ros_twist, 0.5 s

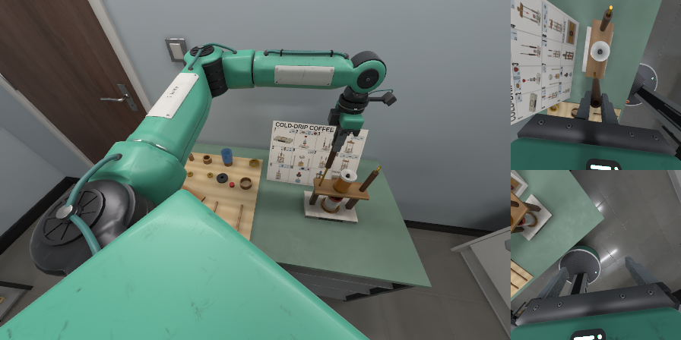R 487 -313 1148, 0 0 -100, 0 -100 0, 110. L 600 108 1110, -1 -5 -100, -86 -50 4, 19. Base. Head 38 49. Camera 117 47 1475, 51 41 -76, 62 -78 0

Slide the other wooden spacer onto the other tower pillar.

right_twist: {linear: {x: 0.000, y: -0.001, z: 0.000}, angular: {x: 0.00, y: 0.00, z: 0.00}}
right_gripper: {position: 0.110}
left_twist: {linear: {x: -0.004, y: -0.013, z: -0.097}, angular: {x: 0.08, y: -0.02, z: 0.00}}
left_gripper: {position: 0.013}
cmd_vel: {linear: {x: 0.000, y: 0.000}, angular: {z: 0.000}}
head: {pan: 0.00, tilt: 0.00}
